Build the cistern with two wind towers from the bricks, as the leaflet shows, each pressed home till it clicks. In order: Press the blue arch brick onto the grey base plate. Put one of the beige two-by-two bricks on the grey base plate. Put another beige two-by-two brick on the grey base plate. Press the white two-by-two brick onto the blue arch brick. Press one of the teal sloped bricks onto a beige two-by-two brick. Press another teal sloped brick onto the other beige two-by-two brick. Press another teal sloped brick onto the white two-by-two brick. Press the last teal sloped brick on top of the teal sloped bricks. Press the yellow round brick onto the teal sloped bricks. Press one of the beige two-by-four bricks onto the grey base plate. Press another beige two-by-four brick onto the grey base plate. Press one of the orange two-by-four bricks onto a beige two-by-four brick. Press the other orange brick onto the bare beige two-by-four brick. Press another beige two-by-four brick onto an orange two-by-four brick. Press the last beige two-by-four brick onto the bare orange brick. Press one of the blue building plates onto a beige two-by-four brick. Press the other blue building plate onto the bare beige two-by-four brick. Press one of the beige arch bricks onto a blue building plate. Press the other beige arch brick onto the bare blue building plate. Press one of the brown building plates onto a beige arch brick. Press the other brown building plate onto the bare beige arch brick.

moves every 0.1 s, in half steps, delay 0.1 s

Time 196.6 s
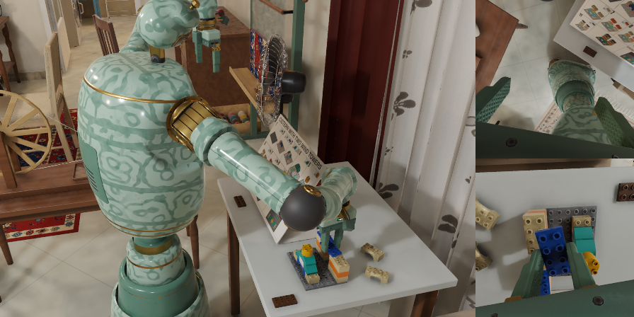C529 R566708491499600501406499465031e527630428 L474617618499600502552502415110e415583657

R518532496499516498500
R505522496499506498500
hold
hold
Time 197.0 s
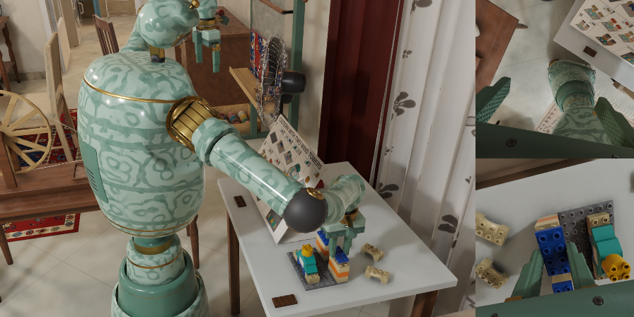C529 R571713491500600500403500477031e529634431 L474617618499600502552502415110e415582657

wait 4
R496500495
hold
R497502497
hold
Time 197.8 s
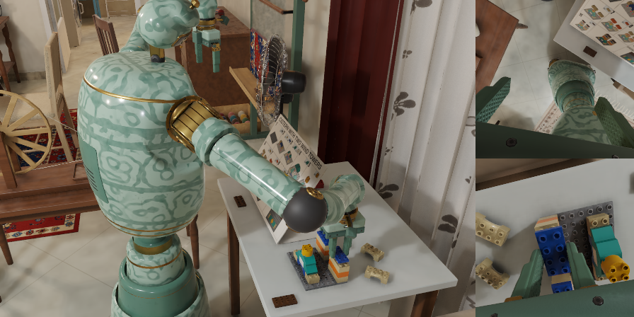C529 R570713490500600500403500477031e529633431 L474617618499600502552502415110e415582657

hold
R500504500
R504508499
R501510497
R497510499
